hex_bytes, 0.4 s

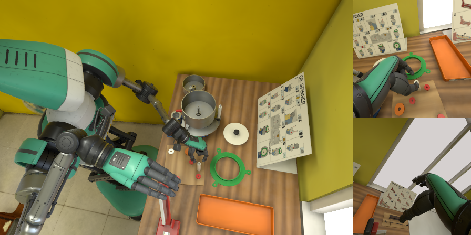R -92 558 147, 46 87 -19, 80 -50 -33, 96, tips 15 -12 123, 21 106 124, 4 106 125, -13 107 122, -28 104 102. L 23 986 338, 3 91 -42, -100 0 -7, 13, tips 15 -27 124, 15 -67 126, 7 -43 74, -10 -41 66, -22 -40 59. Base. Camera 1129, -7 86 50, 100 8 0

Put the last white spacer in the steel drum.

8008008008008008000008008008008008008008008008008008008008008008007F2802852800800800DCD800800800800800800800800800800800800800800800800800800
